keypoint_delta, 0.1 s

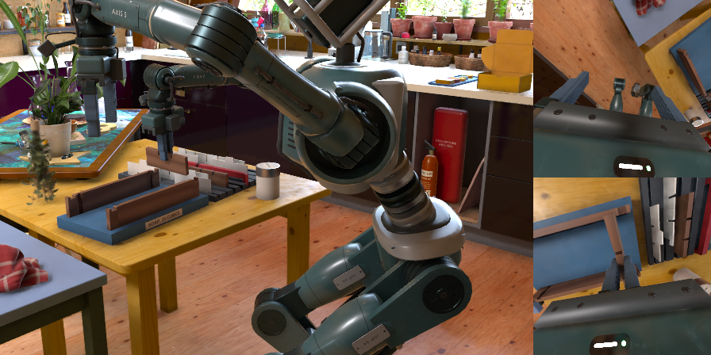R -265 426 1599, 2 99 12, 58 -11 81, 9. L -294 234 1104, 0 100 0, 0 0 100, 110. Base. Camera 564, 0 29 96, 100 0 0

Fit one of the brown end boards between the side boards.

R500504501504499507494501492 L500500500 B500500500
